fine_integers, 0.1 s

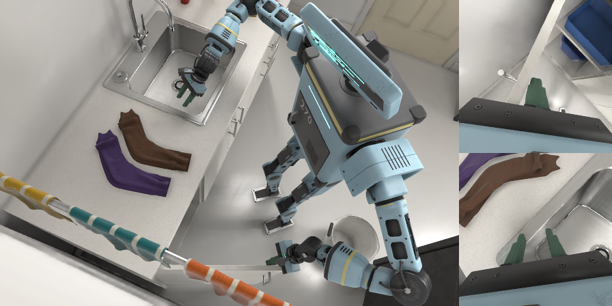R 480 -349 972, 58 16 -80, 26 -97 -1, 41. L 325 378 850, 54 -5 -84, -9 -100 0, 0. Base. Camera 616 463 2173, -19 -39 -90, -95 30 7
47996,-34945,97164,-28710,-3752,-9563,4098,32518,37831,85000,29791,-1350,8852,0,0,0,0

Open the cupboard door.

48007,-34924,97148,-28718,-3759,-9553,4098,33653,41521,84952,29806,-1329,8849,16,17,8,-1
